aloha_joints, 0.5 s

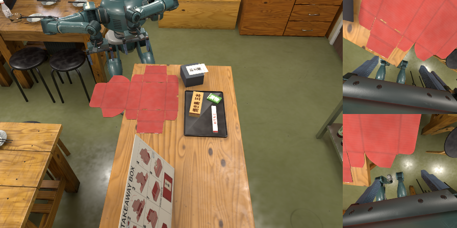R joints 116 47 -96 101 -70 99 -125, 440 -209 981, -1 0 -100, 0 -100 0, 110. L joints 122 5 -100 66 -59 97 -120, 481 -8 1036, 0 0 -100, 0 -100 0, 110. Torso joints 262. Base. Camera 1709 -183 1940, -61 19 -77, 30 96 0
[2.123, 0.096, -1.746, 1.154, -1.023, 1.692, -2.099, 1.00, 2.024, 0.812, -1.681, 1.759, -1.218, 1.729, -2.184, 1.00, 0.262, 0.000, 0.000, 0.000]

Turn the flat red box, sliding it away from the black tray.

[2.068, 0.104, -1.769, 1.086, -1.129, 1.583, -2.174, 0.65, 1.997, 0.730, -1.677, 1.737, -1.228, 1.703, -2.133, 0.65, 0.262, 0.000, 0.000, 0.000]
